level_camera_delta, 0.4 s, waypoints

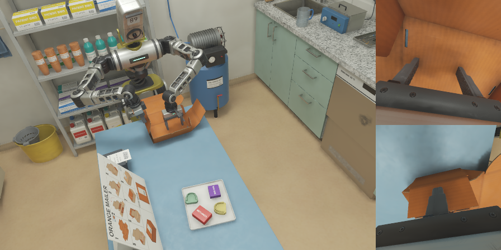R -364 1045 1248, 17 98 6, -34 0 94, 0. L -210 1151 1304, 0 100 0, -94 0 -34, 80. Base. Camera 1165, -8 66 75, 99 11 0

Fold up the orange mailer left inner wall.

R500501498499500502501 L499512500501500500501
